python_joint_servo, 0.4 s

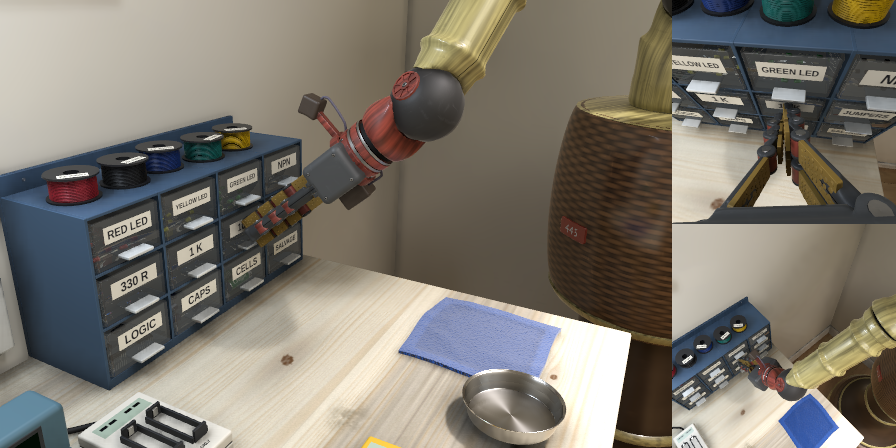R joints -16 8 82 55 89 -37 131, 713 25 111, 62 -45 -64, -58 -81 1, 0. Torso joints 254. Camera 825 762 404, -26 -89 -36, -96 28 1
arm.servo_j([-0.280, 0.141, 1.429, 0.954, 1.545, -0.643, 2.282])
arm.gripper.move(0.000)
torso.move(0.254)

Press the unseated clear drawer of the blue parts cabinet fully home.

arm.servo_j([-0.334, 0.083, 1.449, 1.004, 1.568, -0.676, 2.309])
arm.gripper.move(0.040)
